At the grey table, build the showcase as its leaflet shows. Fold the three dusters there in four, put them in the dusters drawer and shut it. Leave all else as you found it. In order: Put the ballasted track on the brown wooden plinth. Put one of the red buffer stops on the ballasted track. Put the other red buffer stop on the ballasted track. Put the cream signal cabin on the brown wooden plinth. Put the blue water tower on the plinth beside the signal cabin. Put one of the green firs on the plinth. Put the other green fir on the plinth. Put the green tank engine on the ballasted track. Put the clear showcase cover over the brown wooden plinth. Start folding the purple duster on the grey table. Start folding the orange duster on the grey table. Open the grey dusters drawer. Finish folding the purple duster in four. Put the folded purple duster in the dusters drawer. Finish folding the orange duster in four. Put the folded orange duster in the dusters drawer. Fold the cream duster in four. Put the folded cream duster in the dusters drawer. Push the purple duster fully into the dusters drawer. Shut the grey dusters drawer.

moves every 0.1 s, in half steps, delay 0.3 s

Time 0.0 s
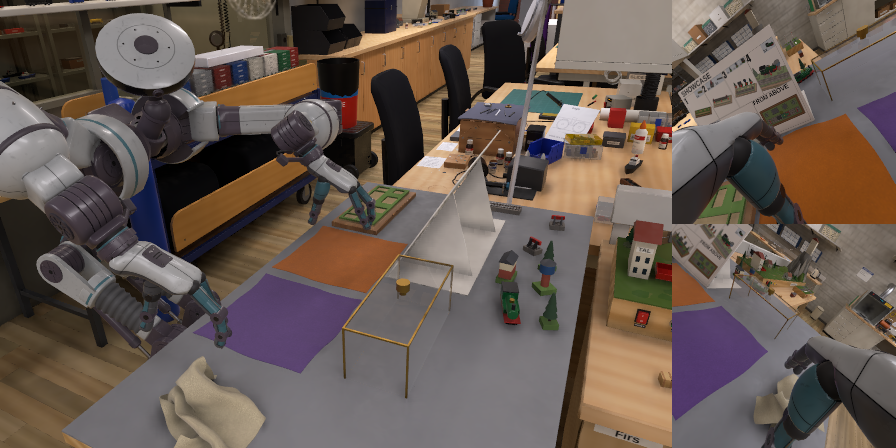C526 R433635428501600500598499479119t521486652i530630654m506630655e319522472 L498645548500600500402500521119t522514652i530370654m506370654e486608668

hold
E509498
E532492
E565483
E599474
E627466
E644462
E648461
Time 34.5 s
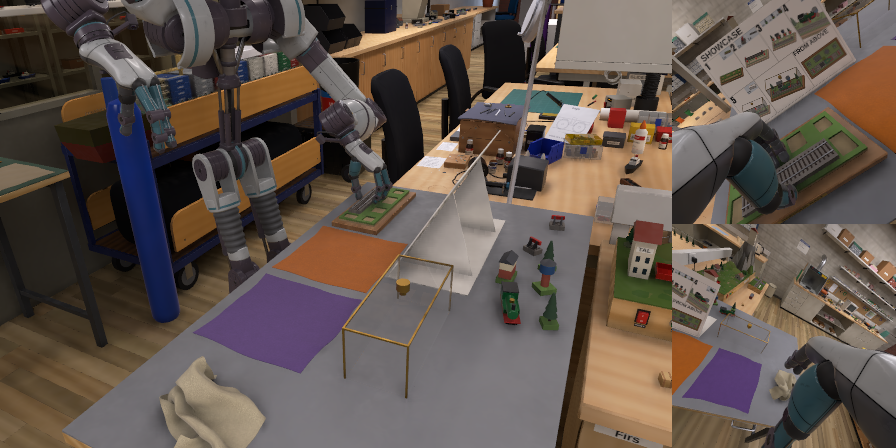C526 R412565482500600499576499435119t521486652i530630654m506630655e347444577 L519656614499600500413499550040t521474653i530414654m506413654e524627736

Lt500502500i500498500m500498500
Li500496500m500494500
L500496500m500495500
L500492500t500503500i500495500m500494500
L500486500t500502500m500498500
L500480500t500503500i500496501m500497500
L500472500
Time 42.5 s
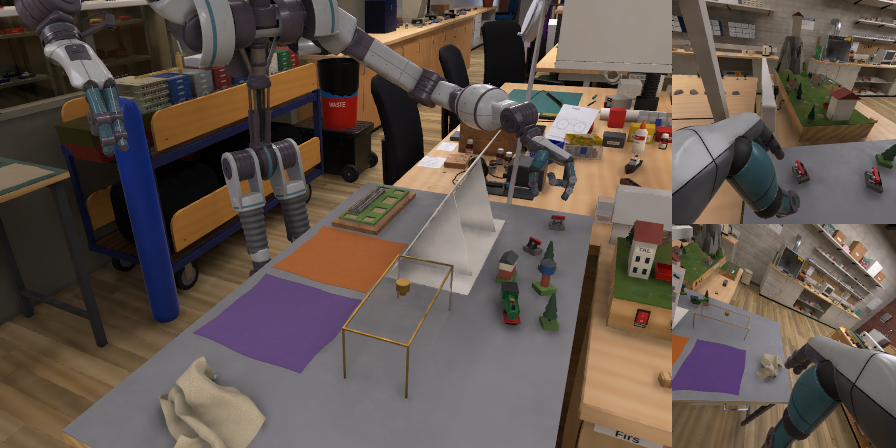C526 R394565481500600499561500420119t521486652i530630654m506630655e350444587 L648650584479582447407499536036t521481653i521403654m508446593e579601724

L501506492
hold
hold
R500500500 L499506498500498500500
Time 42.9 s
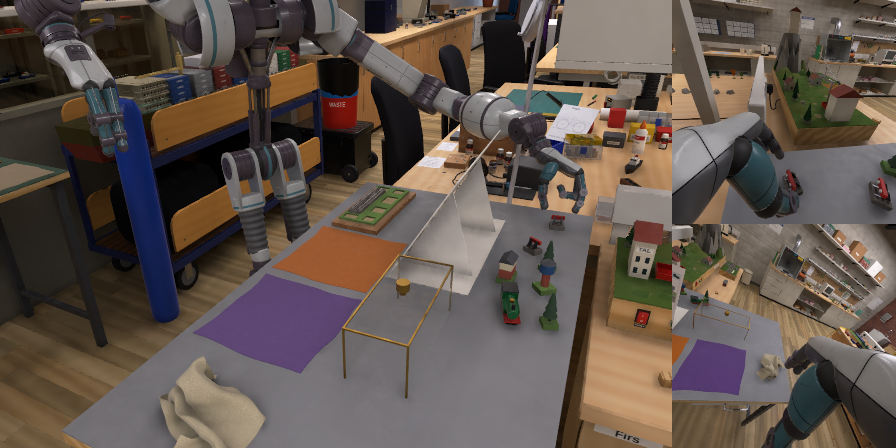C526 R394565481500600499561499420119t521486652i530630654m506630655e350444587 L650652578479582447407500536037t521481653i521402654m508446593e578602717

L497510497
L495514494500496500500t500499500i500501500
L495516491500494500500
L494520490500494500500t500497500i500503500m500500499
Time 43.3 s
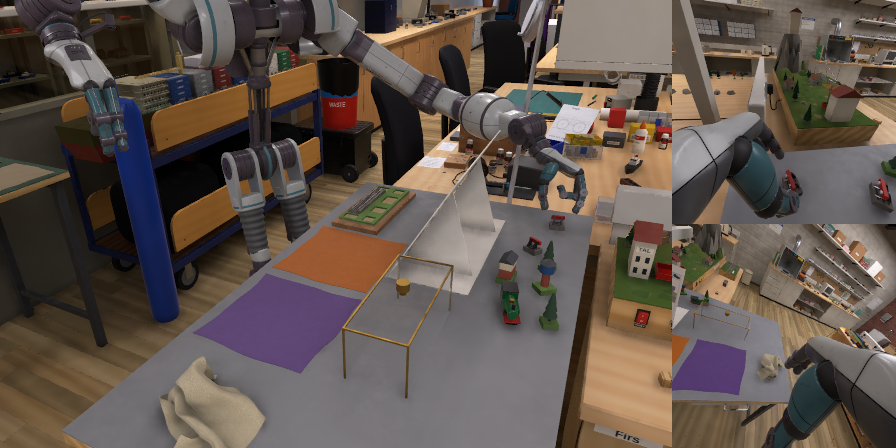C526 R394565481500600499561499420119t521486652i530630654m506630655e350444587 L650653578480582446406500535037t521482653i521402654m508446593e578603716

L494524490500496500500t500499500i500501500
L495524491499496498500t500498500i500502500
L496522493t500494500i500505500m500500498
L496518495500498500500t500499500i500501500m500500501
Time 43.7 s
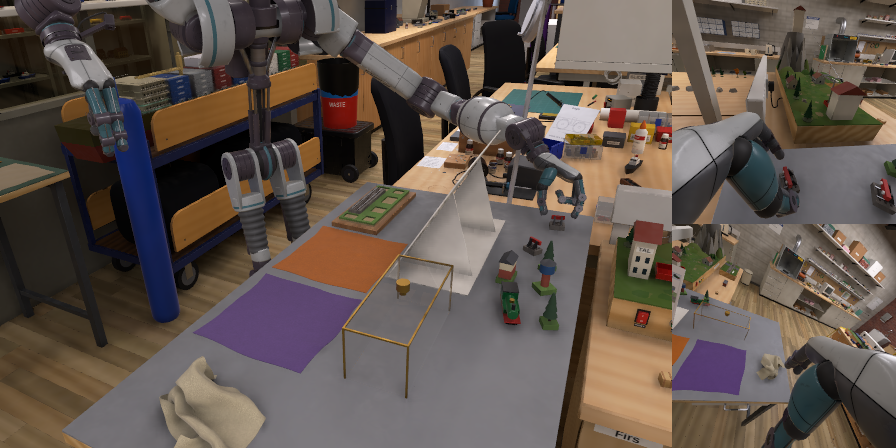C526 R394565481500600499561499420119t521486652i530630654m506630655e350444587 L649657576482582446405500531034t521480653i522404655m508446593e576606714

L499514498t500496500i500504500m500500499
Lt500502500i500499500m500500501
Lm500500501
hold
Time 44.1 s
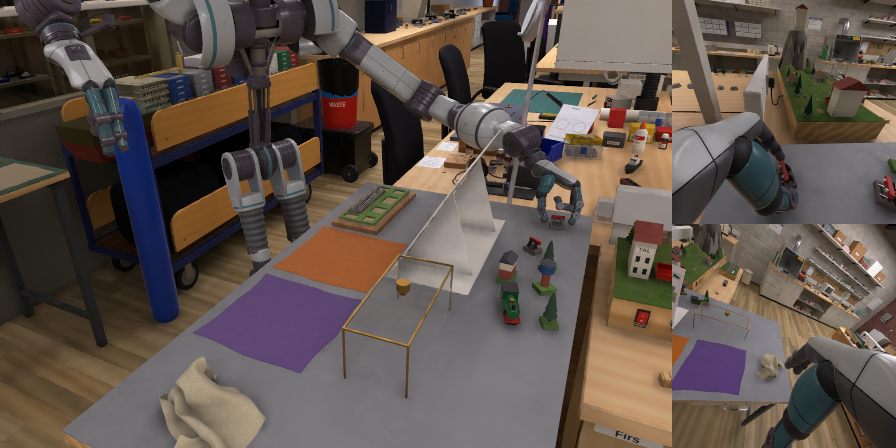C526 R394565481500600499561499420119t521486652i530630654m506630655e350444587 L648660575483582445405500530030t521477653i522407655m508446592e575608713

L500500500
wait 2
L500502500
hold
L500504500
hold
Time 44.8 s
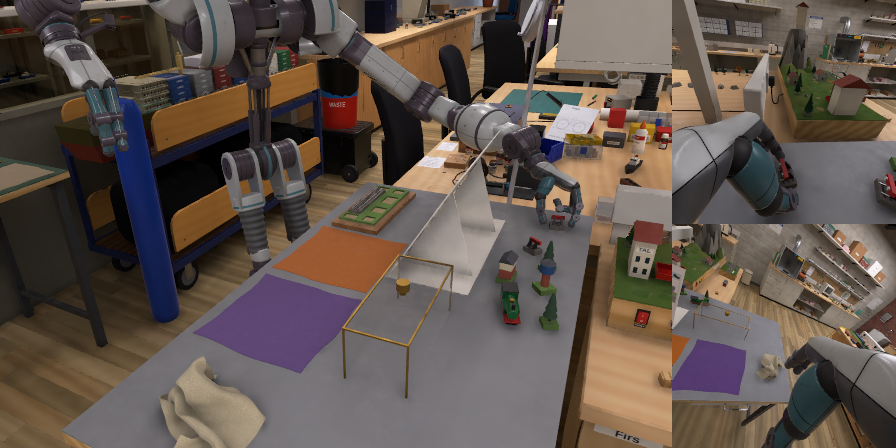C526 R394565481500600499561499420119t521486652i530630654m506630655e350444587 L648661575483582445405500530032t521478653i522406655m508446593e574608712

hold
L500502500
hold
L500504500
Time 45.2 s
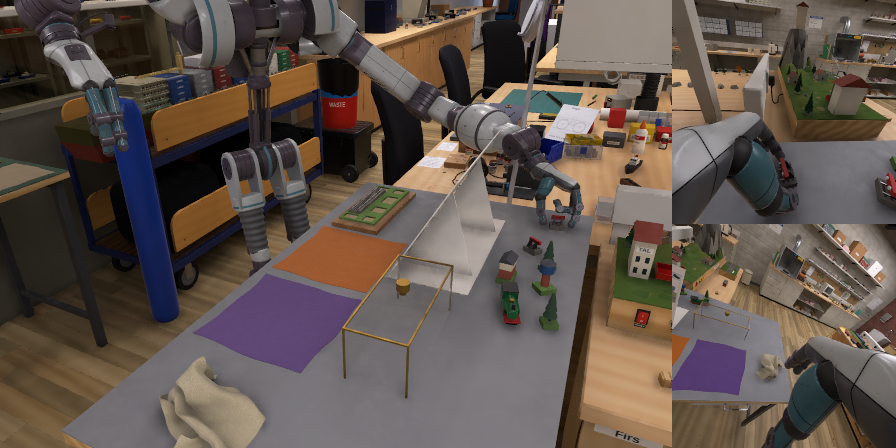C526 R394565481500600499561499420119t521486652i530630654m506630655e350444587 L648662575483582445405500530032t521478653i522406655m508446593e574608712

hold
L500502500
L500502500
L499504498
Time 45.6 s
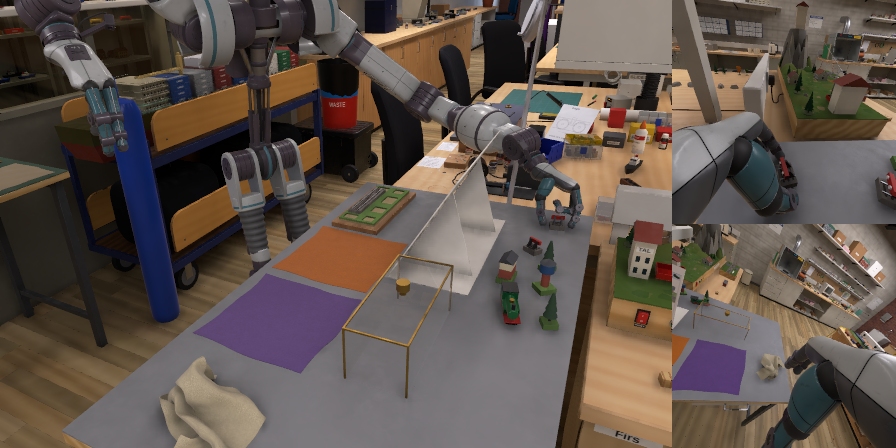C526 R394565481500600499561499420119t521486652i530630654m506630655e350444587 L648662575483582445405500530032t521478653i522406655m508446593e574608712

L499504498
L500500500
hold
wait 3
Lt499500500
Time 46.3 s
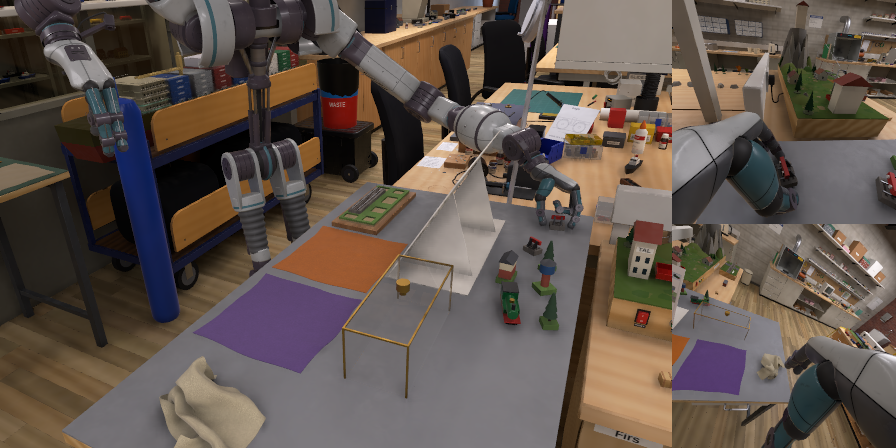C526 R394565481500600499561499420119t521486652i530630654m506630655e350444587 L648662575483582445405500530032t522478653i522406655m508446593e574608712

Lt499497500i500502500
Lt500498500
Lt500494499i500505499m500500498
Lt501491499i501508499m500501496
Lt500490499i501509499
Lm500500496
Lt499503501i499497501m500499503
Lt500501500i500501500m500499503
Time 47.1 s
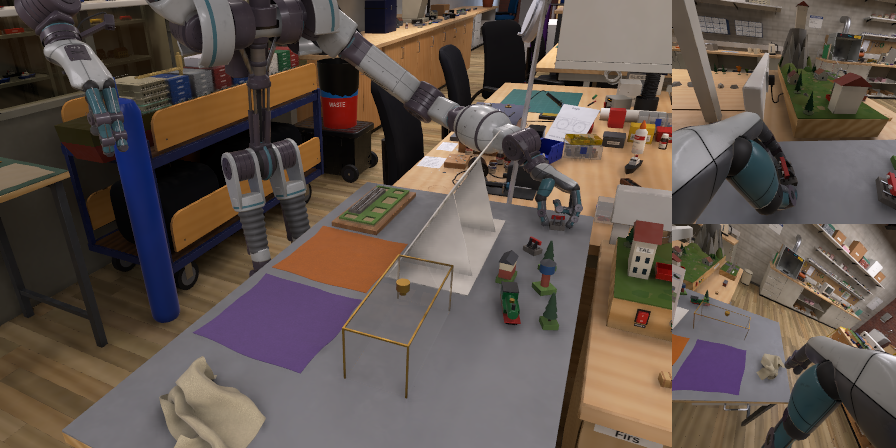C526 R394565481500600499561499420119t521486652i530630654m506630655e350444587 L648662575483582445405500530019t522470653i523414654m509447589e574608712

Lt500496499i500505499m500499499
Lt500491498i501509498m500500496
Li501508499
Lm500500496
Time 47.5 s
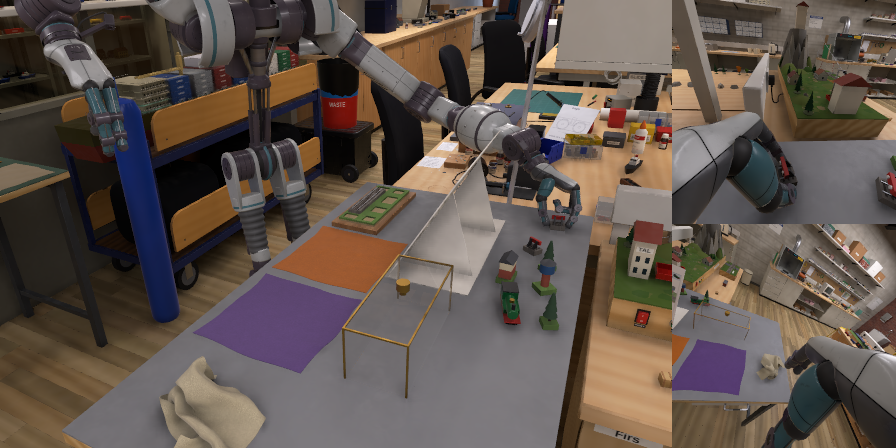C526 R394565481500600499561499420119t521486652i530630654m506630655e350444587 L648662575483582445405500530020t522470653i522414654m509446590e574608712

Lt501493499m500500496
Lt501492499m500500496
Li501508499m500500496
hold
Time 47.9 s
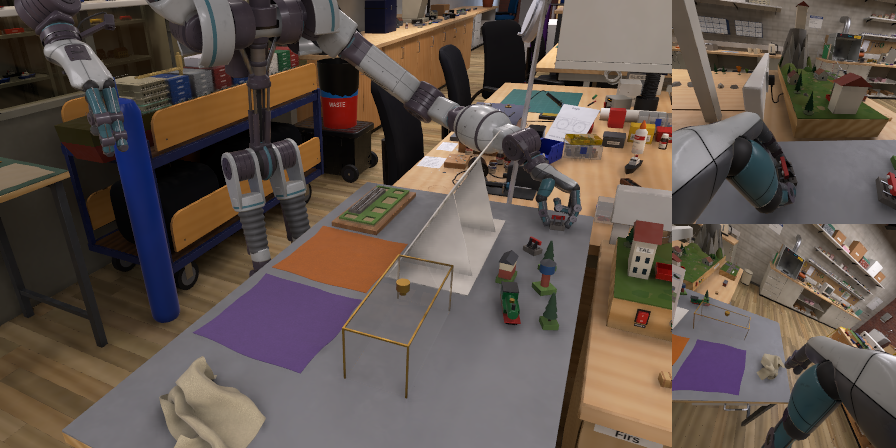C526 R394565481500600499561499420119t521486652i530630654m506630655e350444587 L648662575483582445405500530018t521469653i523415654m509446584e574608712

Lm500499497
hold
hold
L500498500
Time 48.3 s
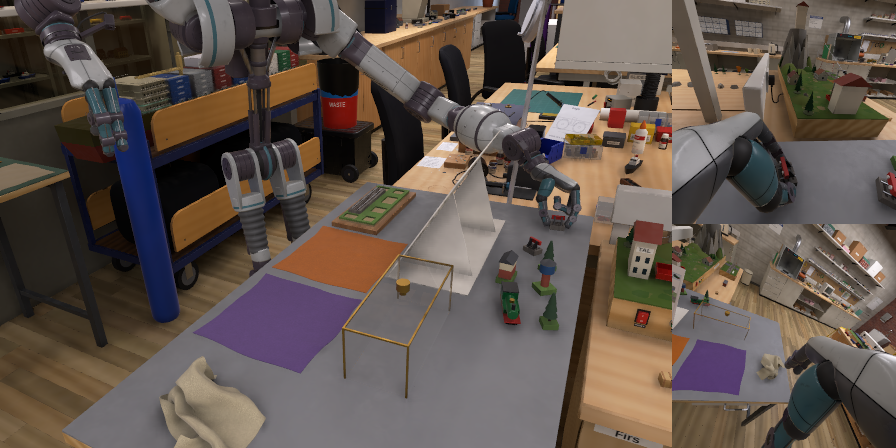C526 R394565481500600499561499420119t521486652i530630654m506630655e350444587 L648662575483582445405500530018t521469653i523415655m509445580e574608712

L498492501
L500486503
L500484503
L501482504
L501480504
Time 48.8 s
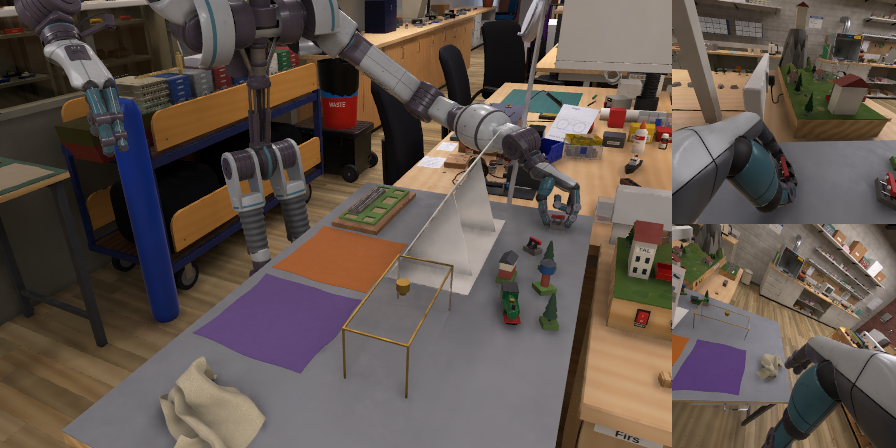C526 R394565481500600499561499420119t521486652i530630654m506630655e350444587 L648660575483582445405500530018t521469653i523415655m509445580e574608713

L503480503
L500482503
L498486501
L498490501
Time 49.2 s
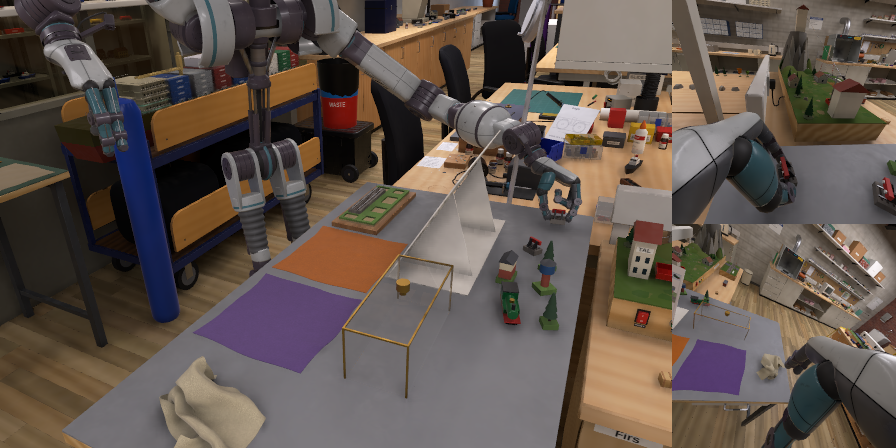C526 R394565481500600499561499420119t521486652i530630654m506630655e350444587 L648656576483582445405500530018t521469653i523415655m509445580e575607714

L500494500
hold
hold
hold
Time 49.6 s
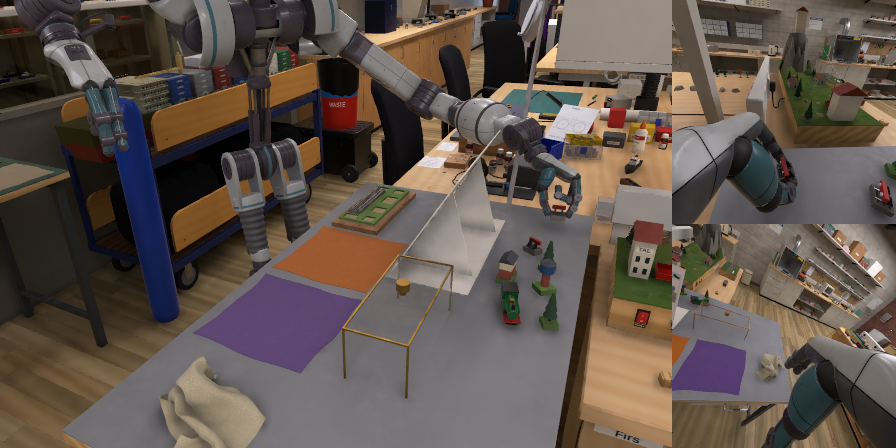C526 R394565481500600499561499420119t521486652i530630654m506630655e350444587 L648655576483582445405500530018t521469653i523415655m509445580e576606715

L499492514
L497480530500502500500
L495470549
L489462560500504500500
L474466568
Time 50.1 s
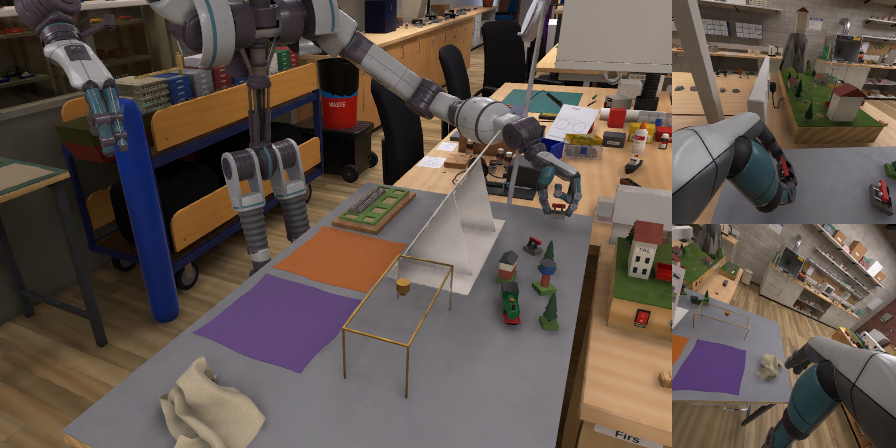C526 R394565480500600499561499420119t521486652i530630654m506630655e350444587 L648653579483582445405500530018t521469653i523415655m509445580e576605718

L460470567501504502500e504474587
L446480563501504502500e500474588
L435484559500504500500
L428490557500504500500
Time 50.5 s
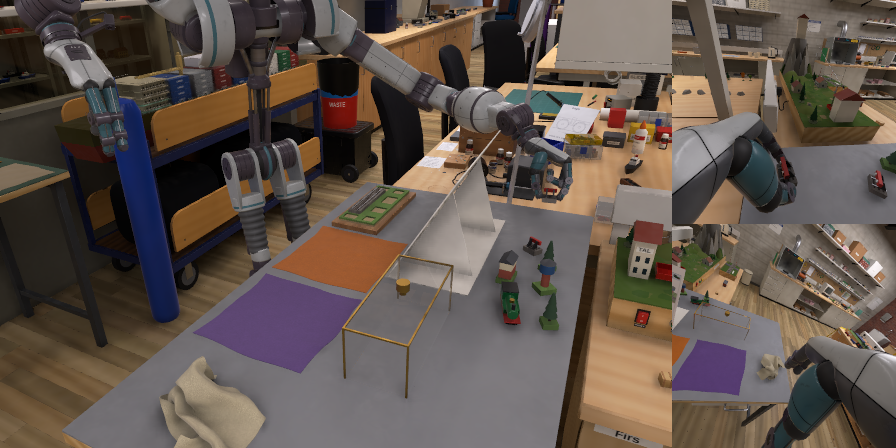C526 R394565481500600499561499420119t521486652i530630654m506630655e350444587 L642645594482582446405500532018t521469653i523415655m509445580e577602734

L427490556500504503500t502492499m500499499
L424490553500504503500
L421492550501506502500
L418496542e489472563
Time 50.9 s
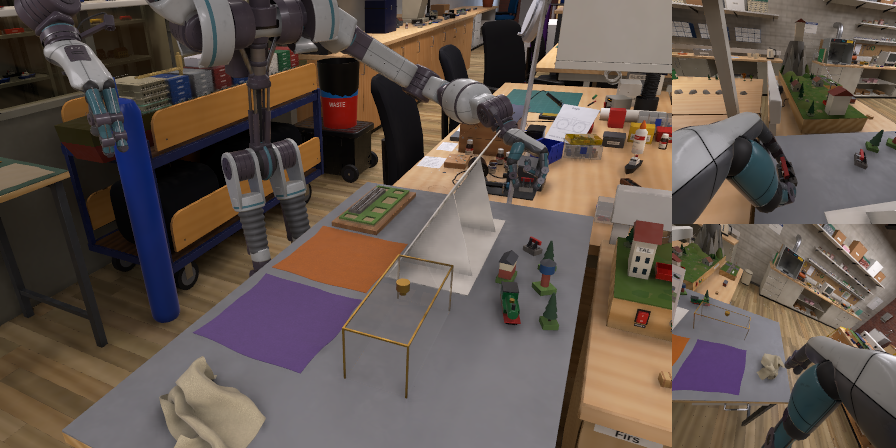C526 R394565481500600499561499420119t521486652i530630654m506630655e350444587 L627643605481582446406500534019t522469653i523415655m509444579e575597751

L415496537501504502500e489474557
L414498535500504503500
L413500534
L414498532500504500500
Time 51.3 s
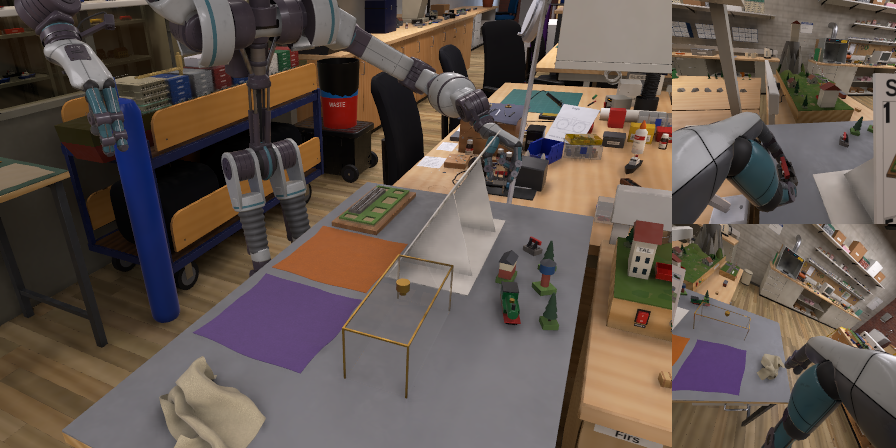C526 R394565481500600499561499420119t521486652i530630654m506630655e350444587 L610641614480582447407500536019t522469653i523415655m509444579e572593764

L413498534500506500500
L414500529
L415500518501504502500
L415500497501504502500e485520505
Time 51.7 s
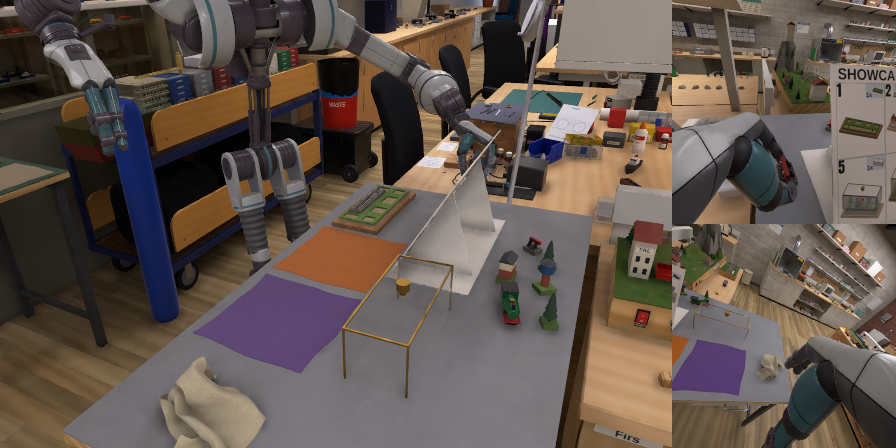C526 R394565481500600499561499420119t521486652i530630654m506630655e350444587 L594641620478582447408500539019t522469653i523415655m509444579e568590774

L418500479500504500500e485538486
L419502465500504500500
L418502457500504500500
L417502453501504502500
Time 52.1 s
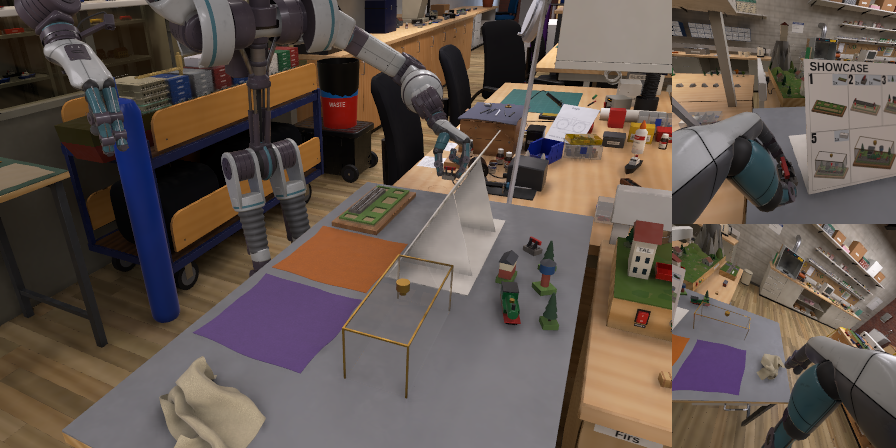C526 R393565481500600499561499420119t521486652i530630654m506630655e350444587 L577641621477582448409500541019t522469653i523415655m509444579e564594776

L418504455501504502500
L418502455498504501500e473564447
L418504455498504501500e470562444
L418504455e467562441
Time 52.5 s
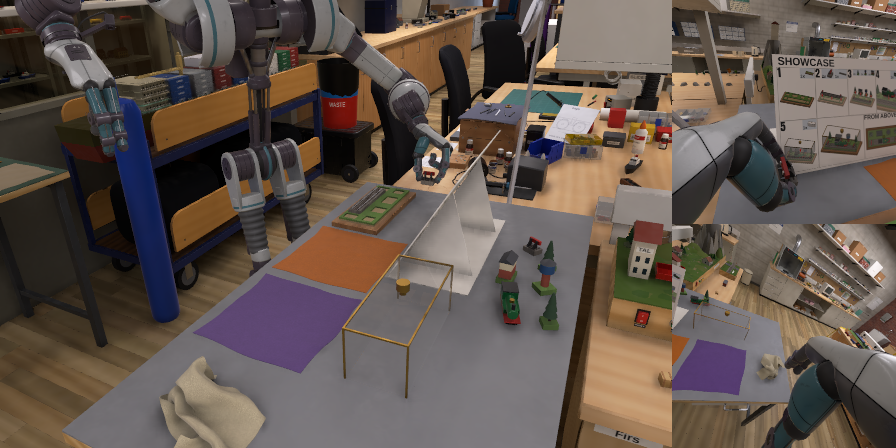C526 R394565481500600499561499420119t521486652i530630654m506630655e350444587 L560641612476582449410500543019t522469653i523415655m509444579e559609766

L416506459500504500500e463560442
L415508463e458556446
L413510467e455554449
L413510470500502500500e452552451
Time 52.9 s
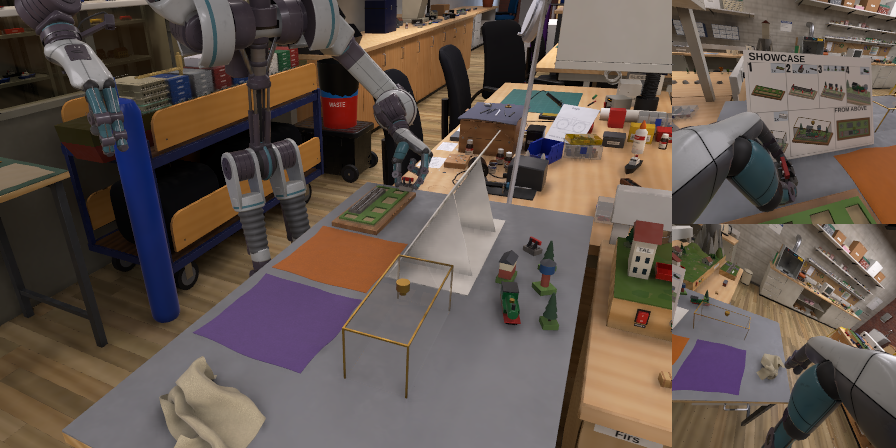C526 R394565481500600499561499420119t521486652i530630654m506630655e350444587 L541643602474582449411500545019t522469653i523415655m509444579e552622755

L410516472e449550454
L413514473500502500500
L414514474500502500500
L422522478
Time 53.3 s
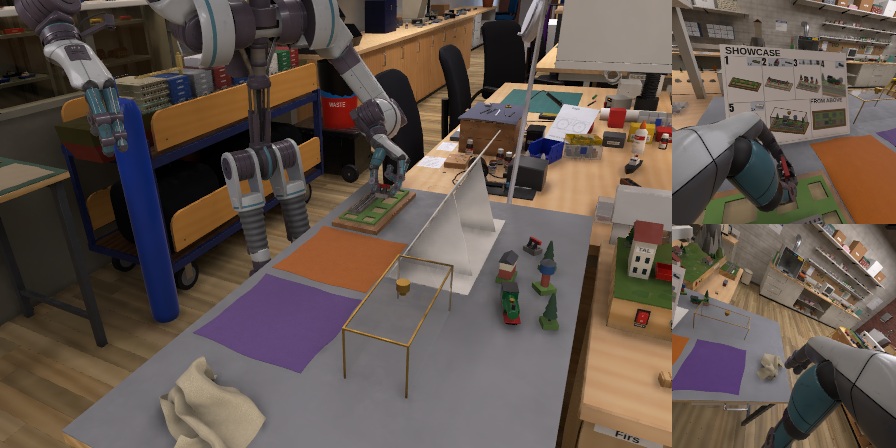C526 R394565481500600499561499420119t521486652i530630654m506630655e350444587 L523645596474582449411500546019t522469653i523415655m509444579e542633745

L435528480500502500500e456528474
L457532487
L476532494
L490524498
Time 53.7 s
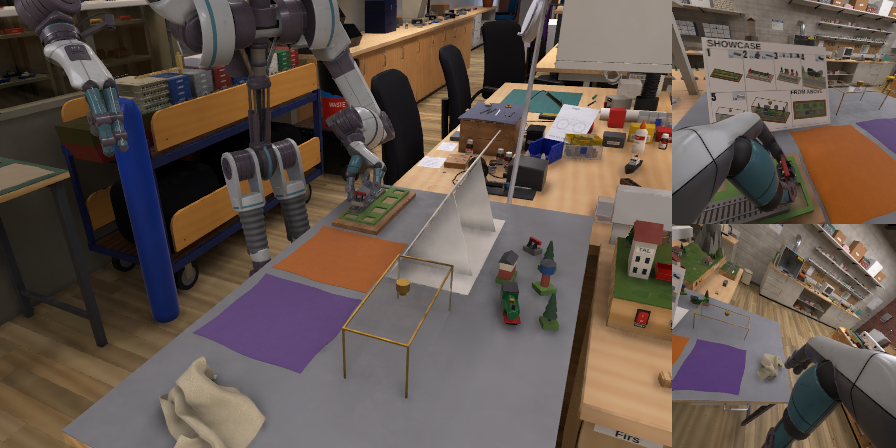C526 R393565481500600499561499420119t521486652i530630654m506630655e350444587 L509649592473582450412500547019t522469653i523415655m509444579e531641737

hold
L500500500t500492498
hold
hold
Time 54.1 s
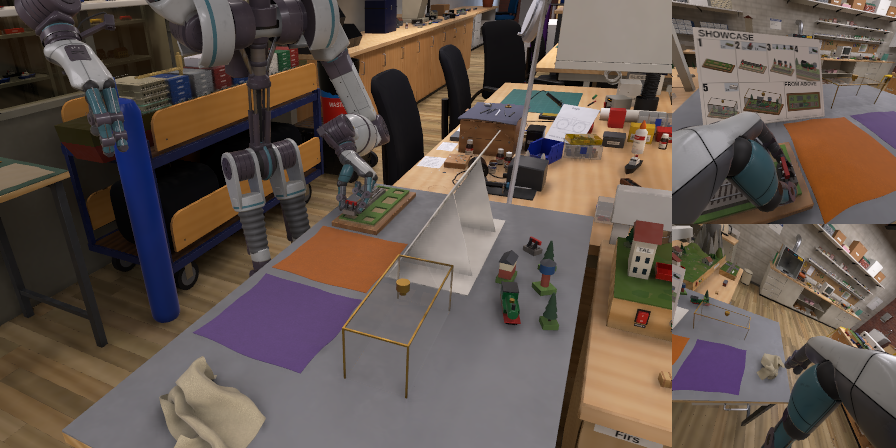C526 R394565481500600499561499420119t521486652i530630654m506630655e350444587 L506653591473582450412500547019t522469653i523415655m509444579e528642737

L500502500
L500504500
L501506502
L501506502
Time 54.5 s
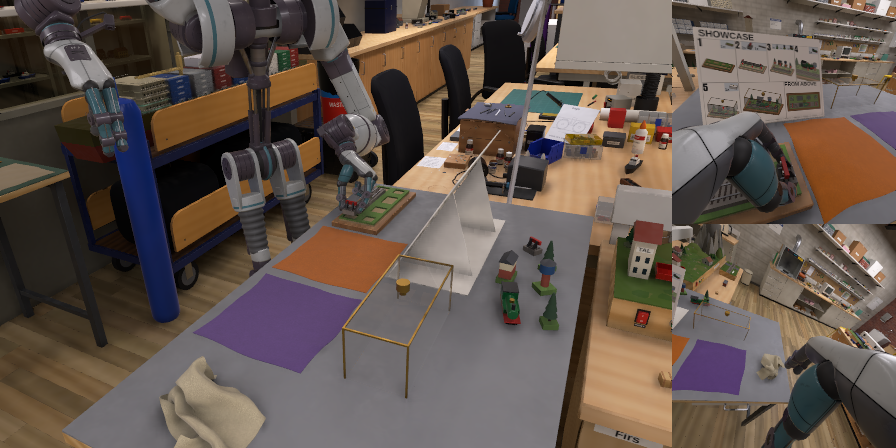C526 R394565481500600499561499420119t521486652i530630654m506630655e350444587 L506653591473582450412500547019t522469653i523415655m509444579e528642738

hold
L498504501
hold
L500502500
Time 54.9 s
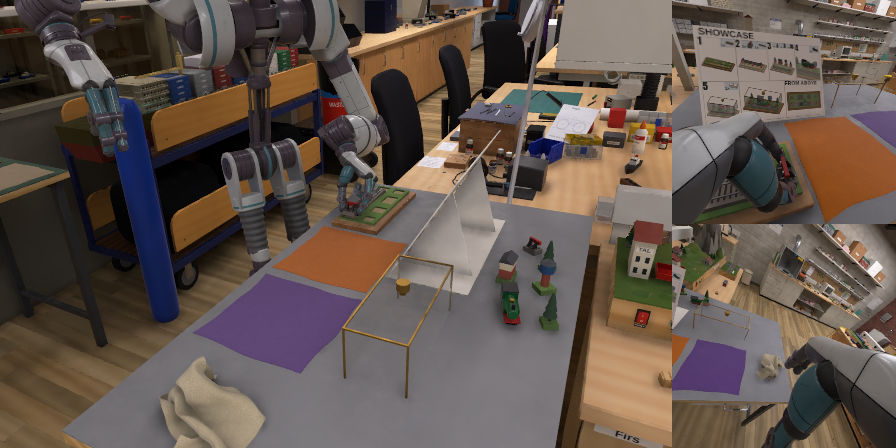C526 R394565481500600499561499420119t521486652i530630654m506630655e350444587 L506654591473582449412500547019t522469653i523415655m509444579e528642738

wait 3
L500502500
hold
L500502500
L500502500
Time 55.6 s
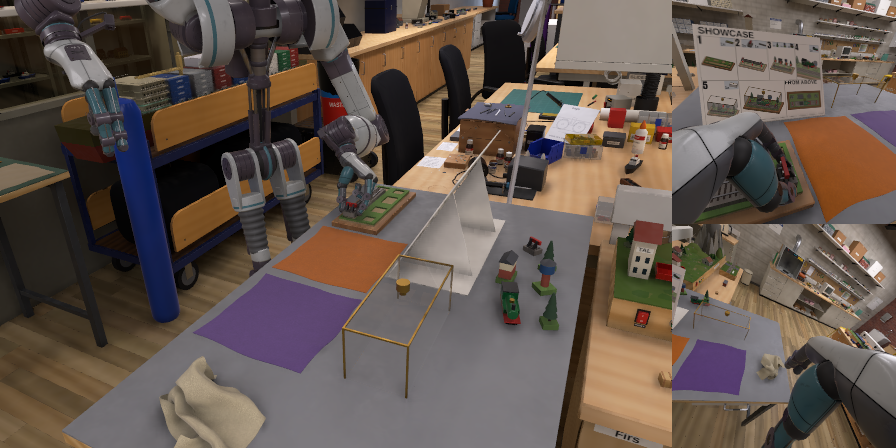C526 R394565481500600499561499420119t521486652i530630654m506630655e350444587 L506655591473582450412500547019t522469653i523415655m509444579e528642738

hold
L500502500
L500502500
L500504500
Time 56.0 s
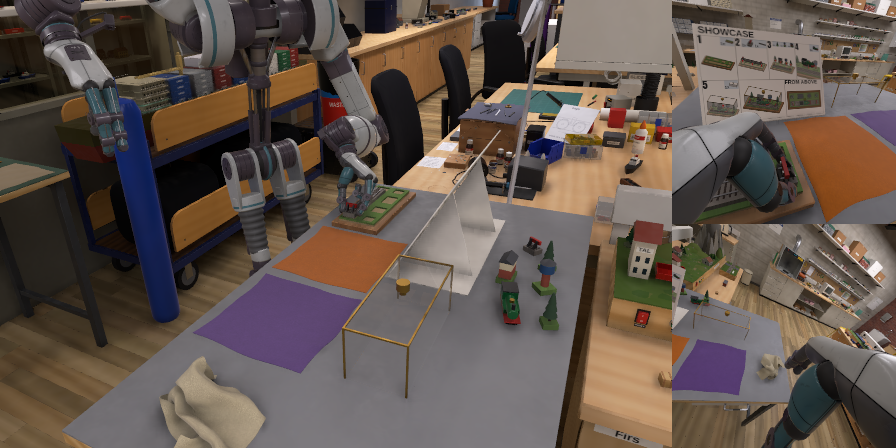C526 R394565481500600499561499420119t521486652i530630654m506630655e350444587 L506655591473582450412500547019t522469653i523415655m509444579e528642739

hold
L500500500
hold
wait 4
Lt500495499i501506499
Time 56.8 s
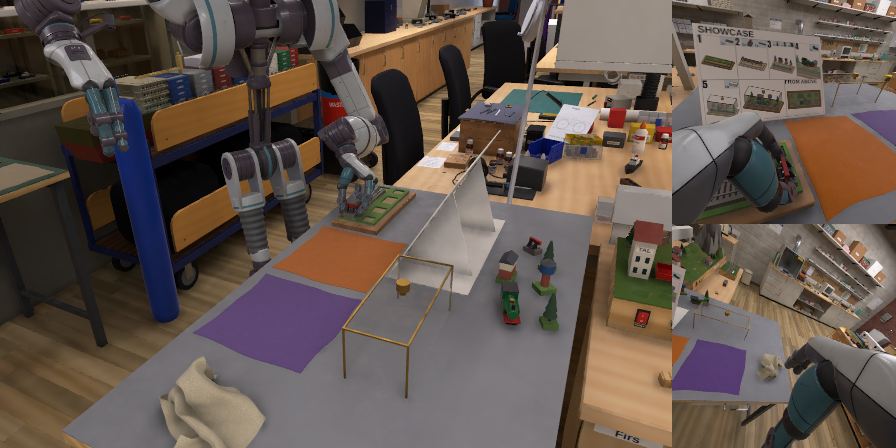C526 R394565481500600499561499420119t521486652i530630654m506630655e350444587 L506656591473582449412500547019t522469653i523415655m509444579e528642739

Lt500498500i500502500
Lt500501500i500499500
hold
Lt500501500i500499500
Li500499500
Lt500503500i499497500
Li499496500
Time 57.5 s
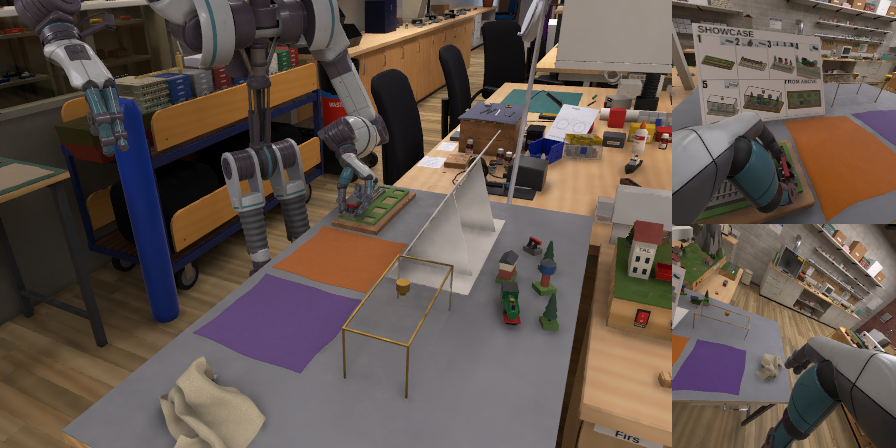C526 R394565481500600499561499420119t521486652i530630654m506630655e350444587 L506656591473582449412500547021t521471653i523414655m509444579e528642739

Lt500502500
Li500497500
Li500497500
L500500500t500504500i499493500m500501505
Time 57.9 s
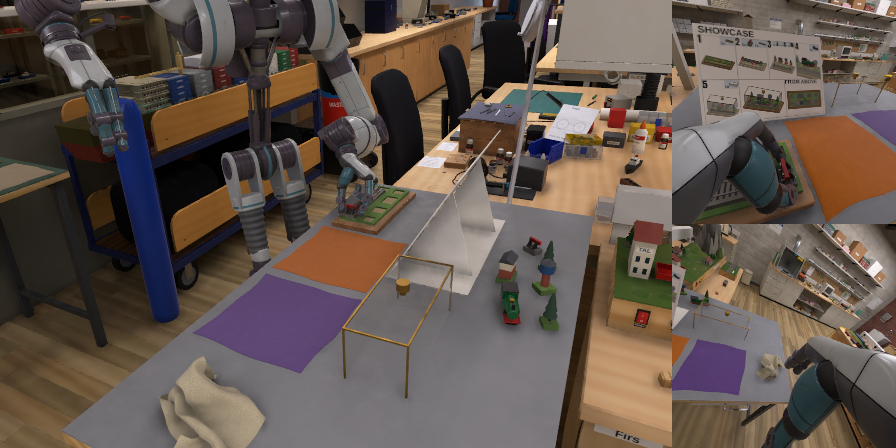C526 R394565481500600499561499420119t521486652i530630654m506630655e350444587 L506655591473582449412500547025t521473653i522412655m509444579e528642739

L500498500t500502500i499496500m500501507
L500496500t500505500i499493500m500500507
L500492500t500504500m500500507
L500484500t500504500i500498500m500501506
L500478500i500501500m500501505
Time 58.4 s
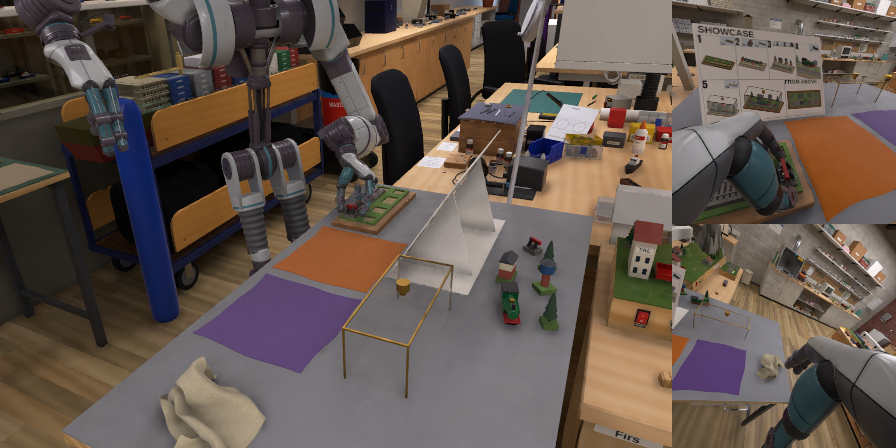C526 R394565481500600499561499420119t521486652i530630654m506630655e350444587 L506655591473582449412500547030t521476653i521406655m509445584e528642739

L500472500m500500503
L497468500m500500502
L500468500
L500474500
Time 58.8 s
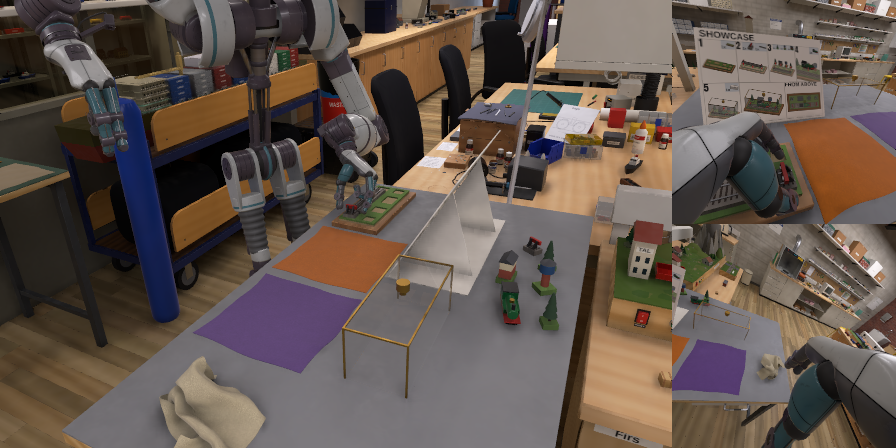C526 R394565481500600499561499420119t521486652i530630654m506630655e350444587 L506651591473582449412500547035t521480653i521403655m509446592e528642737

L500484500
hold
hold
L504500502
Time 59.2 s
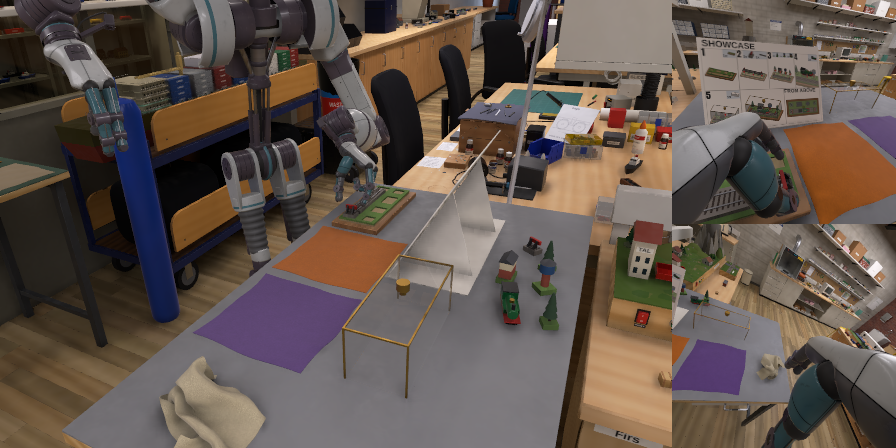C526 R394565481500600499561499420119t521486652i530630654m506630655e350444587 L506646591473582449412500547035t521480653i521403655m509446593e528642735

L517496507e519490507
L532492515e530482516
L551486522e539474530
L565482529500498500500e544466539
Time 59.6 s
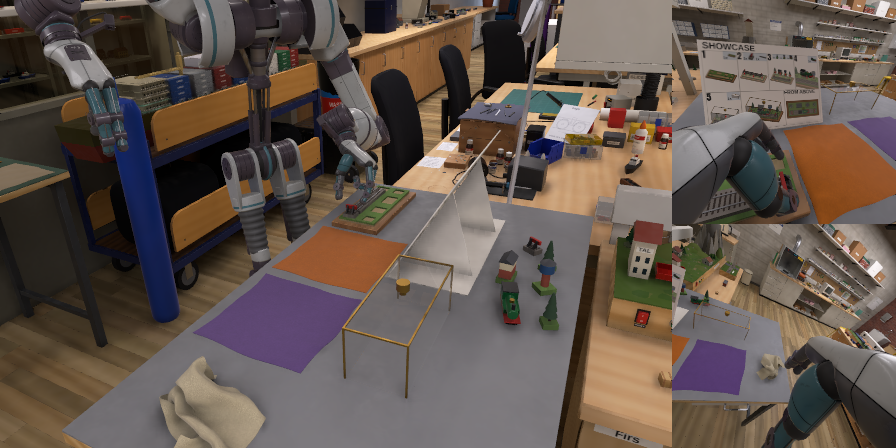C526 R393565481500600499561499420119t521486652i530630654m506630655e350444587 L508645592473582450412500547035t521480653i521403655m509446593e530642736

L576478535e552458548
L581478538e556452552
L584478538500498500500e556448555
L585476537e553444555
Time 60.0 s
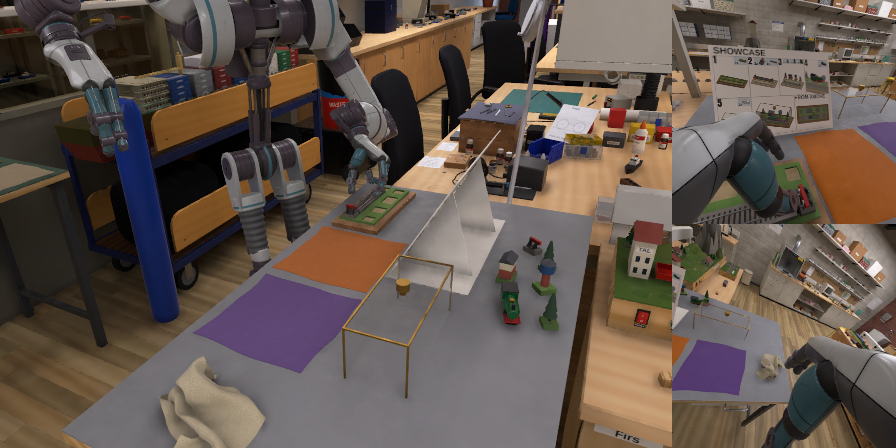C526 R394565481500600499561499420119t521486652i530630654m506630655e350444587 L519642597474582449411500546035t521480653i521403655m509446593e539635743

L585480537500498500500e550440557
L585486540e547436560
L585492543e544432563
L585496543e539426564
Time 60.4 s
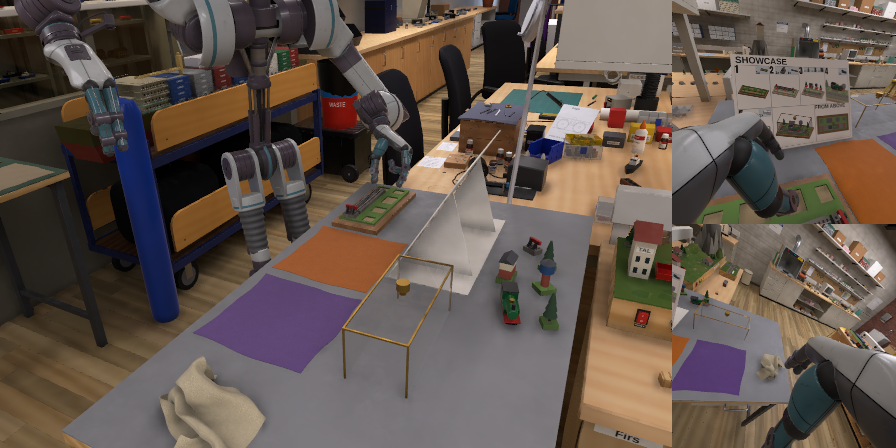C526 R394565481500600499561499420119t521486652i530630654m506630655e350444587 L539637606474582449411500545035t521480653i521404655m509446593e550624754

L585500543e535424562
L585500543e531422560
L585506546e529422557
L585502543e529418552
